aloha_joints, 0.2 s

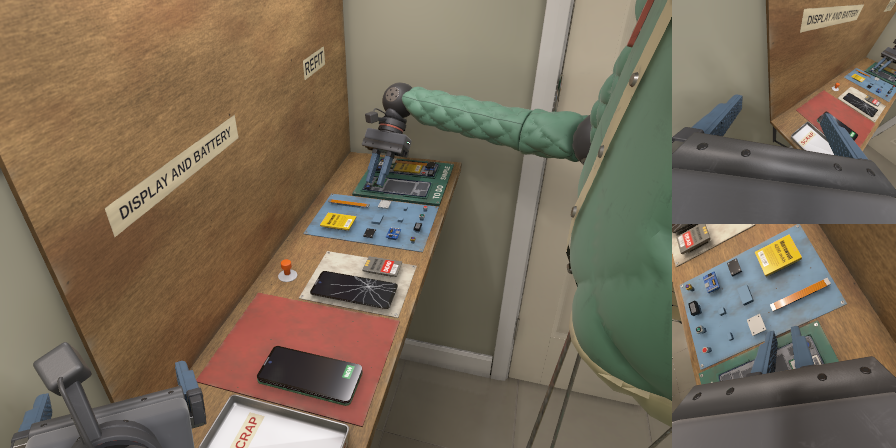R joints 2 41 12 78 78 -96 83, 615 -642 40, 9 63 -77, 99 -14 0, 21. L joints -17 9 13 140 56 -68 136, 533 234 283, 71 -59 -38, -67 -73 -13, 110. Torso joints 931. Base. Camera 192 428 665, 38 -75 -55, -91 -42 -6
[-0.302, 0.164, 0.232, 2.444, 0.980, -1.190, 2.376, 1.00, 0.040, 0.707, 0.216, 1.358, 1.360, -1.679, 1.450, 0.19, 0.931, 0.000, 0.000, 0.000]

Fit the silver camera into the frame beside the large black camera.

[-0.300, 0.164, 0.232, 2.443, 0.979, -1.190, 2.376, 1.00, -0.052, 0.668, 0.302, 1.458, 1.347, -1.601, 1.594, 0.19, 0.931, 0.000, 0.000, 0.000]
